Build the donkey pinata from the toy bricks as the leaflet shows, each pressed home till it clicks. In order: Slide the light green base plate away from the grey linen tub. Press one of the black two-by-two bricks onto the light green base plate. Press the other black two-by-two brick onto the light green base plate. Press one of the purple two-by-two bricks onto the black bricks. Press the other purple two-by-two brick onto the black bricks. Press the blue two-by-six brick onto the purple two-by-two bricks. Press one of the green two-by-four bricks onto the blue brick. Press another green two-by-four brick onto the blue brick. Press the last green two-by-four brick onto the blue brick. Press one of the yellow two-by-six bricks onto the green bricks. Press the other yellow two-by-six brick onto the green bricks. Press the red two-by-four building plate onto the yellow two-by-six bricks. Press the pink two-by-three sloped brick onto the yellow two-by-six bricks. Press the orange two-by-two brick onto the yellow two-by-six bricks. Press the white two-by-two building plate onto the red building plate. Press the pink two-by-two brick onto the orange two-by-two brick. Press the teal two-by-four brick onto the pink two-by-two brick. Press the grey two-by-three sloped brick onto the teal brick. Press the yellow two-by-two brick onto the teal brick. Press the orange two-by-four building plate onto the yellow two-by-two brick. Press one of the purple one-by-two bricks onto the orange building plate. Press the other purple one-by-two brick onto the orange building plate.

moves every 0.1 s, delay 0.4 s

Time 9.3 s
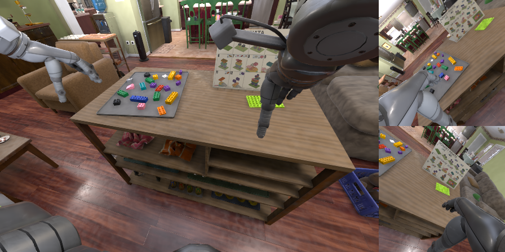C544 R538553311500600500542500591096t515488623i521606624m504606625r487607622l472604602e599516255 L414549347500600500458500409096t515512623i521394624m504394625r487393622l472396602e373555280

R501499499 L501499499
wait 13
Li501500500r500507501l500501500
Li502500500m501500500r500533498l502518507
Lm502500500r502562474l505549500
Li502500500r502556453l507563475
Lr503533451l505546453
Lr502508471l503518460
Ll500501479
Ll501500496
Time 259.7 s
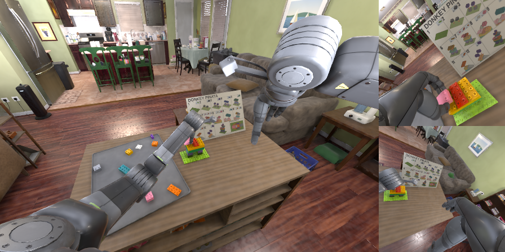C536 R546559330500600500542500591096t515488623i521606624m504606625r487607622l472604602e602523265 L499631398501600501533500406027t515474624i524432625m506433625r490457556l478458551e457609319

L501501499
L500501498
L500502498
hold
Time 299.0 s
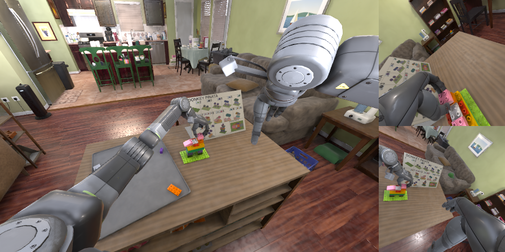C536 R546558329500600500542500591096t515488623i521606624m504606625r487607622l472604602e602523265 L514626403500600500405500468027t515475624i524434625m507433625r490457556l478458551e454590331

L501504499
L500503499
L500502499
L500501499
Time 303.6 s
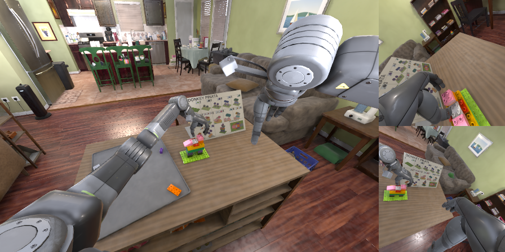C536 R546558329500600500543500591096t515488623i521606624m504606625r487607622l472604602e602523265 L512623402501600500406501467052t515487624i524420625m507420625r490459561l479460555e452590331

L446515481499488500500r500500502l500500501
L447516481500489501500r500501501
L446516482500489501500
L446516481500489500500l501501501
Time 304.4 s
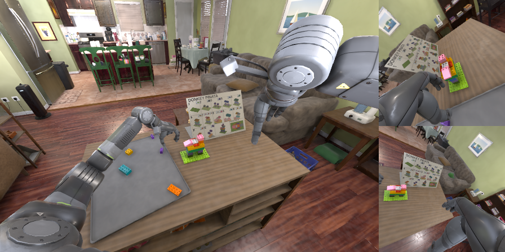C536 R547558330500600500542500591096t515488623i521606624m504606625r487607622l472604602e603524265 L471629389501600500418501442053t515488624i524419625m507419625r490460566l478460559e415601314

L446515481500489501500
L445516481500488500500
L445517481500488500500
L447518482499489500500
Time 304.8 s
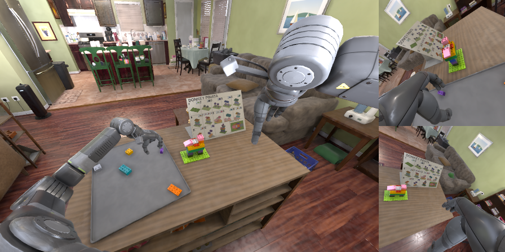C536 R547558330500600500542500591096t515488623i521606624m504606625r487607622l472604602e603524265 L450635382501600500429500430053t515488624i524419625m507419625r490460566l479461560e399600300

L451520483499491501500
L457522485500493501500
L471523489500496501500
L485520494500498501500
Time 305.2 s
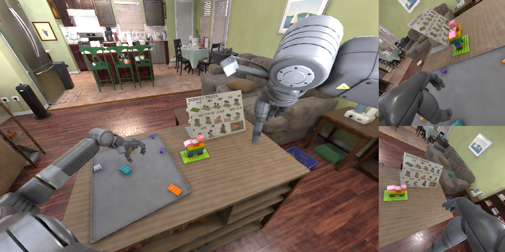C536 R547558330500600500542500591096t515488623i521606624m504606625r487607622l472604602e603524265 L429642375501600501441501419053t515488624i524419625m507419625r490460566l479461560e388597286

L496512498
hold
hold
hold
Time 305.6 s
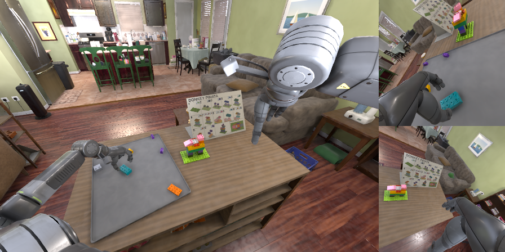C536 R547558330500600500542500591096t515488623i521606624m504606625r487607622l472604602e603524266 L414650371501600500448501415053t515488624i524419625m507419625r490460566l479461560e385600275

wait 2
L501504499t500494500i500505500m500505500
L501510499
L501513499i500505500m500505500
L501511500t500496500i500505500m500505500
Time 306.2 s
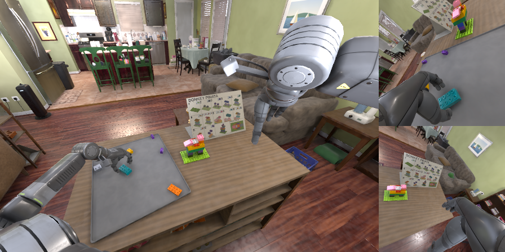C536 R547558330500600500543500591096t515488623i521606624m504606625r487607622l472604602e603524265 L413653370500600500448500415053t515488624i524419625m507419625r490460566l479461560e386601275

Lt500497500i500505500m500505500
Lt500497500i500505500m500505500
L500499499t500497500i500505500m500505500
Lt500496500i500505500m500505500
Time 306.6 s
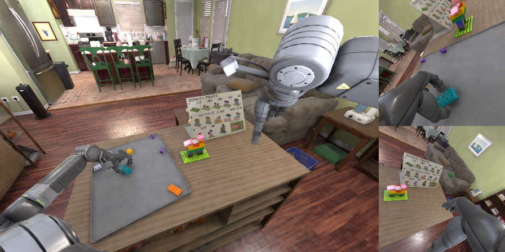C536 R547558330500600500543500591096t515488623i521606624m504606625r487607622l472604602e603524265 L413657370500600500448500415043t515482624i524424625m507425625r490460566l479461560e387602275

Li500505500m500505500
L501497499t500496500i500505500m500505500
L501490499t500501500i500501500m499500500
L503480500t500493499i499503499m500502499l500500499
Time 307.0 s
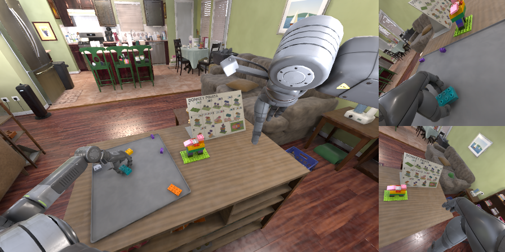C536 R547558330500600500542500591096t515488623i521606624m504606625r487607622l472604602e603524265 L413658370500600500448500415033t515479624i524431625m507431625r490460566l479461560e387603275

L510468503500498500500t501486497i499505498m500505498r500500497l500500497
L519461506500496500500t501481496i499508498m500507497l501500497
L533460510500492500500t502483496m499508497r500500497
L544467513499489500500i499509498m499509497r500500497l501499497
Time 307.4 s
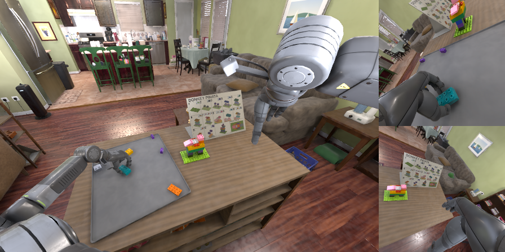C536 R547558330500600500542500591096t515488623i521606624m504606625r487607622l472604602e603524265 L413656370500600500448500415030t515479624i524434626m506434626r490460566l479461560e387602274

L553474516500486500500r500500497
L555480517500485500500t501483496r500500497
L556483517500485499500r500500497l500500498
L556484517500485499500e537518537
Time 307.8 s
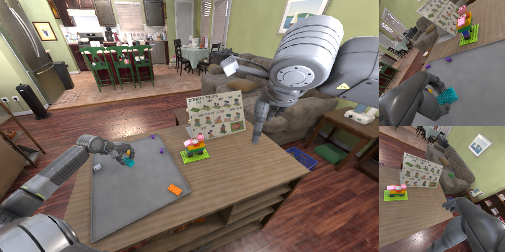C536 R547558330500600500543500591096t515488623i521606624m504606625r487607622l472604602e603524266 L422642373500600500454500411027t515476624i524434625m506434625r490460563l479461557e385598278

L557483517500486499500r500499498l500500498e545521538
L557483517501486500500
L557483517501486500500
L557483517501485500500r499499499l500499499
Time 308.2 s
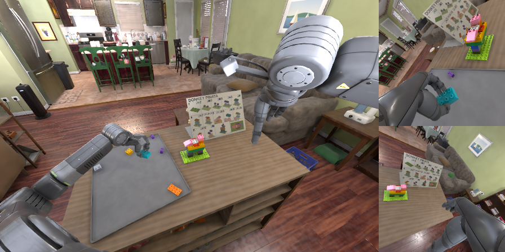C536 R547558330500600500543500591096t515488623i521606624m504606625r487607622l472604602e603524265 L443635380500600499472499404027t515476624i524434625m506434625r491460559l479460554e391599291

L557482517500485500500
L556483516500485500500
L556483516501486500500r500499499l500499499
L556483516501486500500
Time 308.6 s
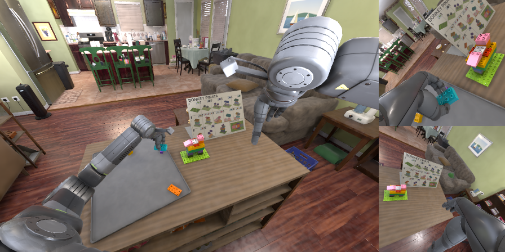C536 R547559330500600500543500591096t515488623i521606624m504606625r487607622l472604602e603524265 L465629387500600500492500400027t515476624i524434625m506434625r491459558l479460552e410607305

L557483516501486500500
L556485516500486500500r500499499
L554489515500488500500
L548494514501491500500
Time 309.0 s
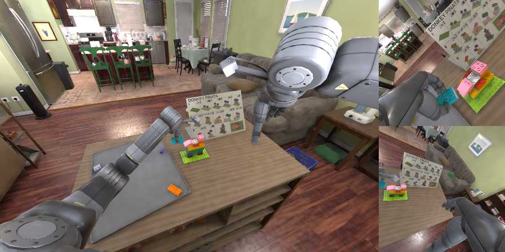C536 R546559330500600500543500591096t515488623i521606624m504606625r487607622l472604602e602524265 L486623394500600500512500401027t515476624i524434625m506434625r490458557l478459551e433607318

L535503509501495500500
L519510505
L506509501
hold
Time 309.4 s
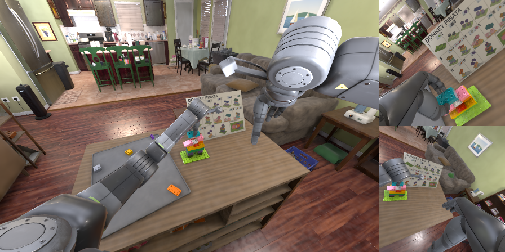C536 R546559330500600500543500591096t515488623i521606624m504606625r487607622l472604602e602524265 L507619401500600499529499404027t515476624i524434625m506434625r490457556l478458551e458600326

hold
hold
hold
hold
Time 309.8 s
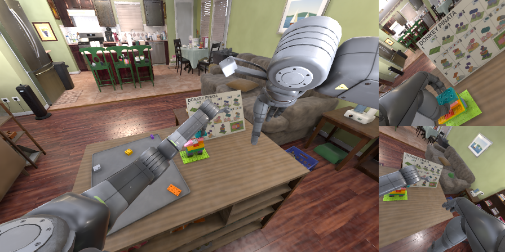C536 R546559329500600500543500591096t515488623i521606624m504606625r487607622l472604602e602524265 L514622403500600500532500405027t515476624i524434625m506434625r490457556l478458551e468596326

hold
hold
hold
L499500500
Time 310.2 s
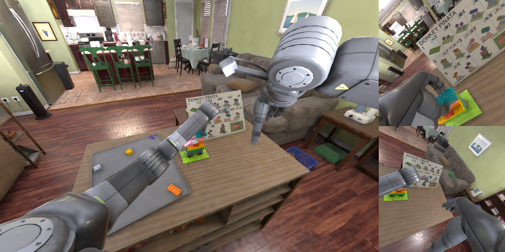C536 R546559329500600500542500591096t515488623i521606624m504606625r487607622l472604602e602524265 L514622403500600500532500405027t515476624i524434625m506434625r490457556l478458551e468597326

L498502501
L499503501
L500503499
L500502498
L500502498
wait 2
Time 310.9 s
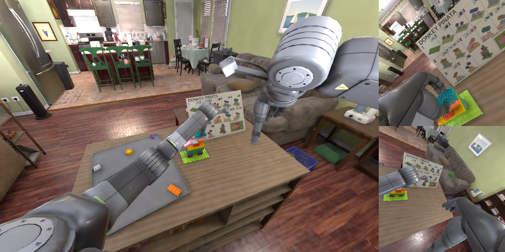C536 R546559329500600500542500591096t515488623i521606624m504606625r487607622l472604602e602524265 L514623404500600500532500405027t515476624i524434625m506434625r490457556l478458551e467597326

L500498499500501500500
L500497499
L500497500
hold
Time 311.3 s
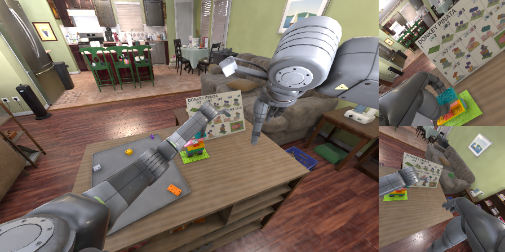C536 R546559330500600500542500591096t515488623i521606624m504606625r487607622l472604602e602524265 L514624404500600500532500405027t515476624i524434625m506434625r490457556l478458551e467597326

L501499499
L501501498
hold
hold
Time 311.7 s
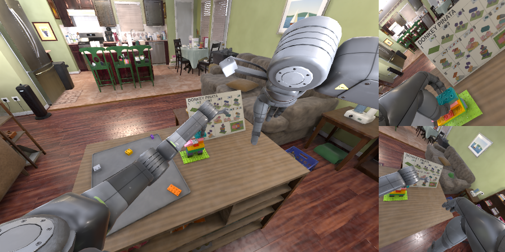C536 R546559330500600500543500591096t515488623i521606624m504606625r487607622l472604602e602524265 L514623404500600500531500405027t515476624i524434625m506434625r490457556l478458551e467597326

hold
L500502499t502476493i498512496m500511496
L500504499t502475492i498513496
L500505499t502474492i498514496m500512496
L499506499
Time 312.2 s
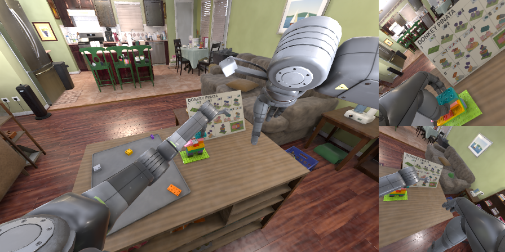C536 R546559329500600500542500591096t515488623i521606624m504606625r487607622l472604602e602524265 L514624404500600500531500405027t515476624i524434625m506434625r490457556l478458551e468597326

L499507499
L499508499
hold
hold
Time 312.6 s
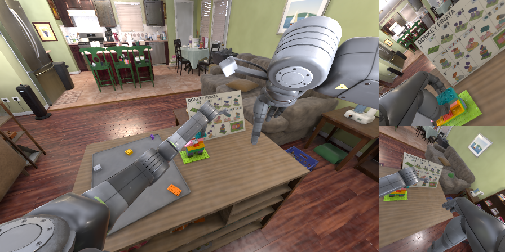C536 R546559330500600500542500591096t515488623i521606624m504606625r487607622l472604602e602524266 L515624404501600501531500405026t515476624i523435625m507435625r490457556l478458551e468597326

L499504498
L499503498
L499501498
L499500498
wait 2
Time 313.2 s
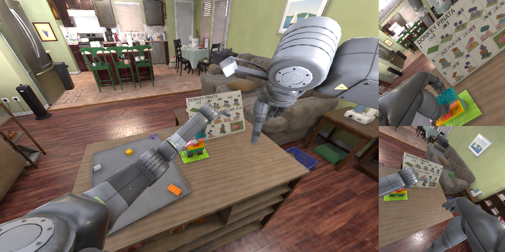C536 R546559330500600500542500591096t515488623i521606624m504606625r487607622l472604602e602524266 L514625405501600501531501405026t515476624i523435625m507435625r490457556l478458551e468598326

L500500498t501486497i499507498m499506498
L500499499t500499500i500501500m500501500
Lt500501500i500499500m500499500
L499498499t500501500i500498500m500498500
L500497498t500501500i500498500m500498500
L499495499t500502500i500497500m500497500
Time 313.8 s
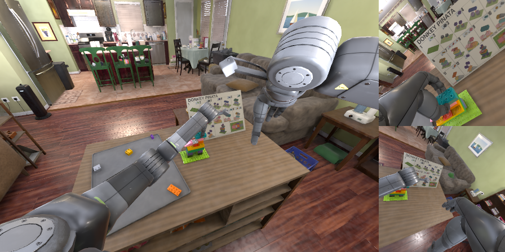C536 R546559330500600500542500591096t515488623i521606624m504606625r487607622l472604602e602524265 L514625404500600500531500405026t515476624i523435626m507435625r490457556l478458551e467598326

L498490498t500508500i500491500m500491500r500500503l500501503
L493486497t500510500i500487500m500487500r500501503
L478485494500498500500t500507500r500502507l501502506
L462488490500495500500r500501504l500501504e471507501
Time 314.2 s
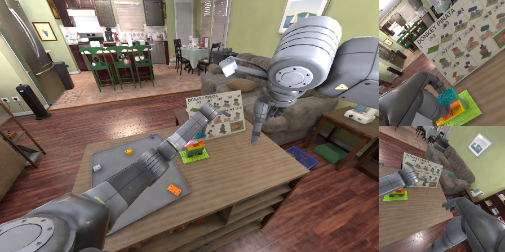C536 R546559330500600500542500591096t515488623i521606624m504606625r487607622l472604602e602524265 L514624404500600500531500405031t515478625i523432626m507432626r490457556l478458551e468597326

L451494488500488500500r500501503l500500502e466510498
L449501487500483500500r500500502l500500502
L450506487499480500500
L451507487499479501500r500500502
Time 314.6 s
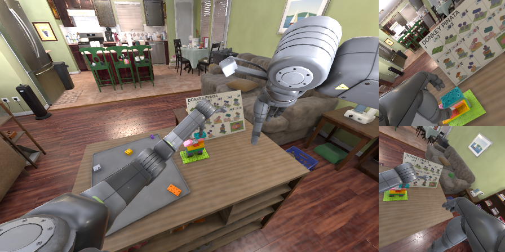C536 R546559329500600500543500591096t515488623i521606624m504606625r487607622l472604602e602524265 L509620403500600500532500405052t515487625i523420626m507420626r490459561l479460555e465598326

L452507488499478501500r500500502l500500502
L451507488500478501500
L451507488500479500500r500500502
L452507488500479500500
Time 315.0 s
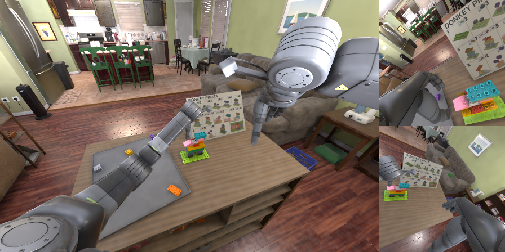C536 R546559330500600500542500591096t515488623i521606624m504606625r487607622l472604602e602524265 L490621398501600500553500415054t515487625i523419626m507419626r490459564l478460558e453602324

L459505490500482500500e495514489
L466504490500484501500e516522484
L469505490500486501500e525523483
L465506489499484501500e521518484
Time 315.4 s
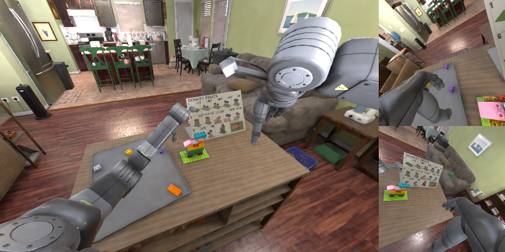C536 R546559330500600500542500591096t515488623i521606624m504606625r487607622l472604602e602524265 L471624394500600500575500433054t515487625i523419626m507419626r490459566l478460559e444607321

L458507489500481501500e514513487
L453508488500479500500e511510490
L451507488500479501500e512508492
L452507487500479501500e515505495
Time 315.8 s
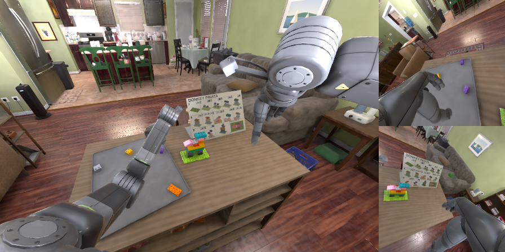C536 R546559330500600500542500591096t515488623i521606624m504606625r487607622l472604602e602524265 L456626390501600501587500451054t515487625i523419626m507419626r490459566l478460559e446613315

L453507487500479501500e517501498
L453507487500479501500e515497502
L453507488500479501500e506495505
L453507488500479501500e501493508
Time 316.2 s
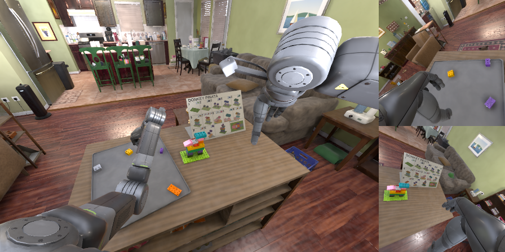C536 R546559330500600500542500591096t515488623i521606624m504606625r487607622l472604602e603524265 L438629386501600500597500477054t515487625i523419626m507419626r490459566l478460559e451618311

L451506488500479500500e499491511
L452506488500479500500e502487514
L453507488500479501500e502483517
L453507488500479501500e496481518
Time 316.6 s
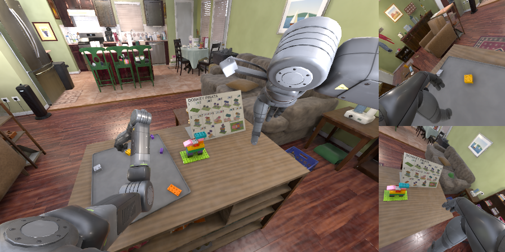C536 R546559330500600500542500591096t515488623i521606624m504606625r487607622l472604602e602524265 L419633381500600500600500506054t515487625i523419626m507419626r490459566l478460559e456618311

L453507488500479501500e483482516
L453509488500478501500
L453513488500479501500
L458522489500482500500
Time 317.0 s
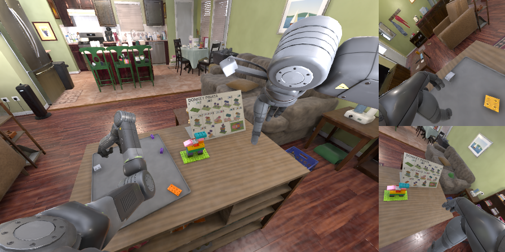C536 R546559330500600500542500591096t515488623i521606624m504606625r487607622l472604602e603524265 L400636377501600500594499534054t515487625i523419626m507419626r490459566l478460559e456613316

L465529491501486500500
L479529493501492500500
L490524496
L499513498
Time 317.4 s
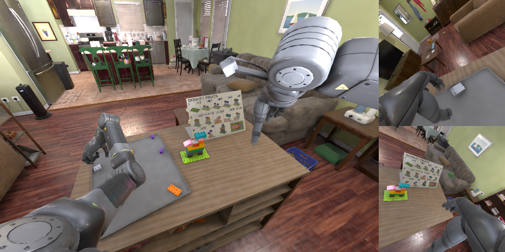C536 R546559330500600500542500591096t515488623i521606624m504606625r487607622l472604602e603524265 L382641372500600500581500559054t515487625i523419626m507419626r490459566l478460559e447607321

hold
hold
L500499499
hold
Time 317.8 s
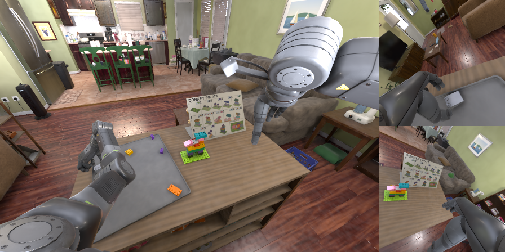C536 R547559330500600500542500591096t515488623i521606624m504606625r487607622l472604602e603524265 L374652370500600500574500567054t515487625i523419626m507419626r490459566l478460559e439605321

hold
L502505499t500495500i500505500m500506500
L502512498
L502515498i500505500m500506500
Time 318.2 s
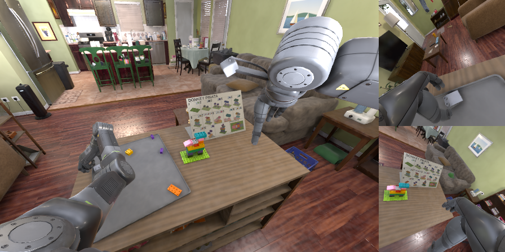C536 R547559330500600500542500591096t515488623i521606624m504606625r487607622l472604602e603524265 L374653370500600500575500567054t515487625i523419626m507419626r490459566l478460559e438605321

L501511498t500496500i500506500m500506500
L500505499500499501500t500496500i501506500m500506500
Lt500496500i501506500m500506500
L501499499500500500500t500496500i500506500m500506500
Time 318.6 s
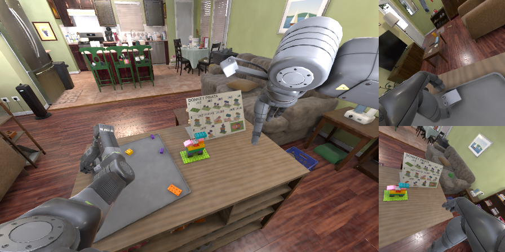C536 R547559330500600500542500591096t515488623i521606624m504606625r487607622l472604602e603524265 L375657370500600500575500567045t515484625i523423626m507424626r490459566l478460559e438605321

Lt500495500i500502500m500506500
Lt500495500m500506500
L502498499t500498499i500504499m500502499
L503491499t501492498i499507498m500504498r500500499l501500499
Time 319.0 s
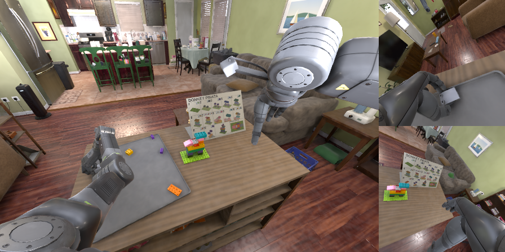C536 R547559330500600500542500591096t515488623i521606624m504606625r487607622l472604602e603524265 L374659370499600500574500567035t515480625i524429626m507431626r490459566l478460559e437605321

L506482500t501490497i499508498m499505497r500500497l501500498
L518473503500502500500t501489498i499506499m499506498
L532470506500505500500t500488498m499507498r500500497l500500497
L543473509500512500500t500487498i499506499r500500497
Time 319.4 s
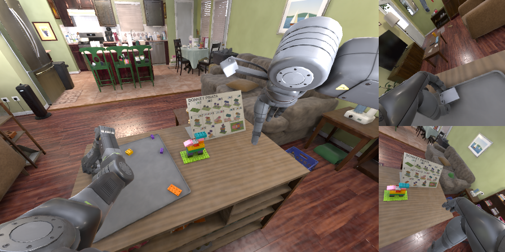C536 R547559330500600500542500591096t515488623i521606624m504606625r487607622l472604602e603524265 L375659370500600500574500567030t515478625i524432626m507434626r490459566l478460559e437605321

L547477509500517500500t500486497i499507498m500508497l500500498
L549483509500520500500t501485496r500500497l500499498
L549485510500521500500t501484496i499508498m500509497l501499498
L548486510500521500500t501482496r500500497l501499498
